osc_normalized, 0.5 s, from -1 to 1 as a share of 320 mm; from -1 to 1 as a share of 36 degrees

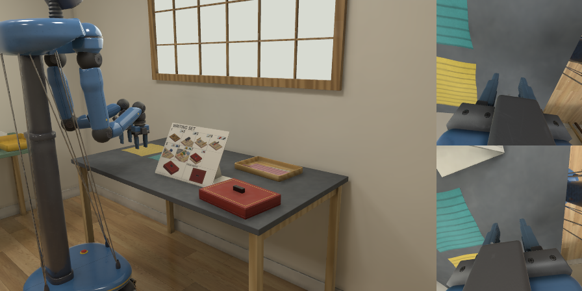R 399 -89 129, 0 0 -100, -100 0 0, 45. L 399 86 130, 0 0 -100, -100 -1 0, 45. Base. Camera -699 -1929 654, 66 71 -25, 73 -68 -2

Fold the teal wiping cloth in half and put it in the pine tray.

[0.146, -0.021, 0.043, 0.001, -0.001, 0.014, 0.04, 0.140, -0.023, 0.040, -0.001, 0.000, 0.007, 0.04, -0.001, -0.002, -0.001]
